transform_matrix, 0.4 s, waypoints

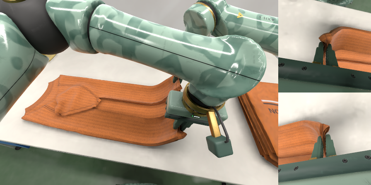R 507 -145 920, 0 4 -100, -19 -98 -4, 8. L 329 -114 919, 1 3 -100, 20 98 3, 8. Base. Head 0 52. Camera 199 0 1237, 62 0 -79, 0 -100 0
right matrix: 0.982 -0.190 -0.004 0.507 -0.190 -0.981 0.039 -0.145 -0.012 -0.038 -0.999 0.920; gripper: 0.008
left matrix: -0.979 0.202 0.012 0.329 0.203 0.979 0.026 -0.114 -0.006 0.027 -1.000 0.919; gripper: 0.008
base: 0.000 0.000 0.000
head: -0.001 0.908

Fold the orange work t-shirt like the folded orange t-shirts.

right matrix: 0.982 -0.189 -0.014 0.515 -0.189 -0.982 -0.027 -0.102 -0.009 0.029 -1.000 0.960; gripper: 0.005
left matrix: -0.979 0.205 -0.004 0.337 0.205 0.978 -0.026 -0.071 -0.001 -0.026 -1.000 0.958; gripper: 0.005
base: 0.000 0.000 0.001
head: -0.003 0.908
